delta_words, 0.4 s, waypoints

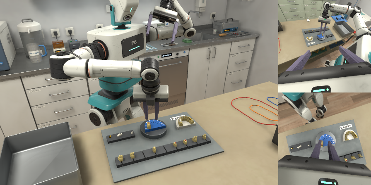R 34 494 727, 3 94 33, 100 0 -9, 28. L 102 247 1097, -23 68 -70, -95 -31 1, 128. Camera 594, -2 46 89, 100 4 0

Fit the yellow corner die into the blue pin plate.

R right 65 up 6 near 27 tipnear 3 cw 25
